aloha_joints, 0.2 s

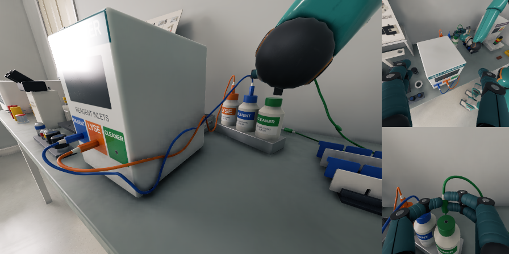R joints 136 42 -132 123 -149 107 60, 584 -206 201, 89 -45 -8, -45 -89 -1, 4, tips 0 -13 130, 12 6 131, -12 10 132. L joints 16 94 57 119 -51 75 -97, 382 260 414, 46 -67 -58, -82 -57 0, 126, tips 0 75 145, 12 -74 147, -12 -74 147. Torso joints 407. Base. Camera 192 4 196, 94 5 -33, 5 -100 0
[0.274, 1.640, 0.999, 2.080, -0.895, 1.312, -1.690, 1.00, 0.000, 0.075, 0.145, 0.012, -0.074, 0.147, -0.012, -0.074, 0.147, 2.368, 0.730, -2.302, 2.154, -2.597, 1.865, 1.051, 0.03, 0.000, -0.013, 0.130, 0.012, 0.006, 0.131, -0.012, 0.010, 0.132, 0.407, 0.000, 0.000, 0.000]

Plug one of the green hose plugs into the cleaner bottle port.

[0.274, 1.640, 0.999, 2.080, -0.895, 1.312, -1.690, 1.00, 0.000, 0.075, 0.145, 0.012, -0.074, 0.147, -0.012, -0.074, 0.147, 2.356, 0.723, -2.303, 2.148, -2.602, 1.869, 1.058, 0.00, 0.000, 0.013, 0.108, 0.012, -0.016, 0.114, -0.012, -0.014, 0.115, 0.407, 0.000, 0.000, 0.000]
